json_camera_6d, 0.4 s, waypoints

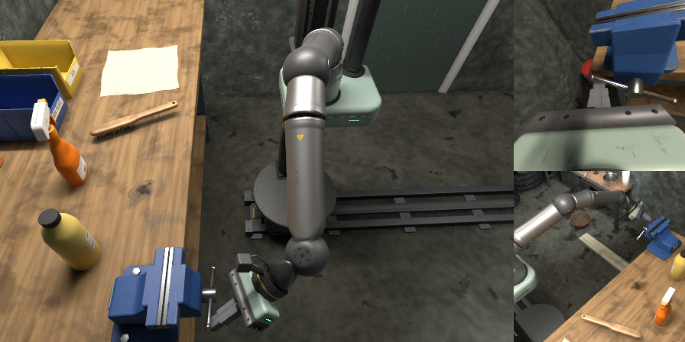R -79 289 637, -75 63 18, -34 -61 72, 0. Camera 1642, 1 -61 -79
{"arm": {"position": [-0.079, 0.289, 0.637], "rotation": [-0.567, -0.476, -0.672, -0.339, -0.609, 0.717], "gripper": 0.000}}

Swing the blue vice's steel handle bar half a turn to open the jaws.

{"arm": {"position": [-0.081, 0.251, 0.621], "rotation": [-0.568, -0.475, -0.672, -0.340, -0.607, 0.718], "gripper": 0.000}}
